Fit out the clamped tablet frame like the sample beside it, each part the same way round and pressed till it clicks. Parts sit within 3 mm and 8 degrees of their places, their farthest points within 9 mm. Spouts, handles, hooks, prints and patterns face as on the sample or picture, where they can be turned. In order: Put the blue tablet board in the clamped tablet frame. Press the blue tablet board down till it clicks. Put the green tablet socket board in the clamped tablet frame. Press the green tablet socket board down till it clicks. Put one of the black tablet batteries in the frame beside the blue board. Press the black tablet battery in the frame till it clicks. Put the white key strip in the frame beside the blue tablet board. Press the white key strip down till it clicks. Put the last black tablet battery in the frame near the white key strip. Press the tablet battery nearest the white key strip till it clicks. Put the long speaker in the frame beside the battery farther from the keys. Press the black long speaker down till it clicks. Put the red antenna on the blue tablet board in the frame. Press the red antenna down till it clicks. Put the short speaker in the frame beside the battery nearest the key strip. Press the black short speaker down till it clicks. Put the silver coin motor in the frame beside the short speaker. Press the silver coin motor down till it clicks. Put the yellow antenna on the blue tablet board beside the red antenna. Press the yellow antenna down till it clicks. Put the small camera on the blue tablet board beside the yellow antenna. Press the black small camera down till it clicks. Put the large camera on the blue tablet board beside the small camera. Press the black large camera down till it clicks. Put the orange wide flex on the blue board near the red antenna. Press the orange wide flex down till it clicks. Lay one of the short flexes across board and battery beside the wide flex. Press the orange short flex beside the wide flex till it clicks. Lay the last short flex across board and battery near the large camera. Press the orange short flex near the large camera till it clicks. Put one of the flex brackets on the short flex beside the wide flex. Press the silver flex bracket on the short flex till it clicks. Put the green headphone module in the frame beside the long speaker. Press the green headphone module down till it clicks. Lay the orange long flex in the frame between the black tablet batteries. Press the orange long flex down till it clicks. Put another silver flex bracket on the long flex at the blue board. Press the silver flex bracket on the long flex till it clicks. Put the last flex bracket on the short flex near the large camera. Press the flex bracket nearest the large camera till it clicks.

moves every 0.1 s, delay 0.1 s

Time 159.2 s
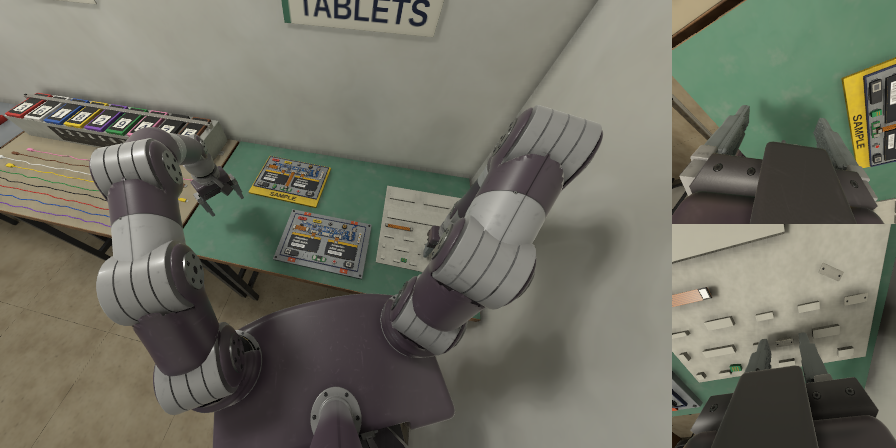C559 R572677331499600499597500476042e560554313 L404663370500600500575500566094e422567315

hold
hold
R500499499
R500495499500500500493
R499490499
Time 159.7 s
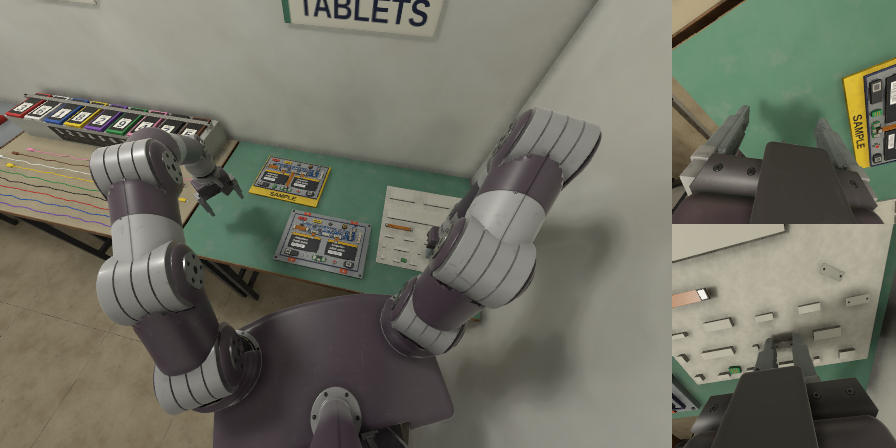C559 R573677331499600500597501476025e561554313 L404663370500600500575500566094e422567315

R496486500
R490484502
R480485504
R470488506
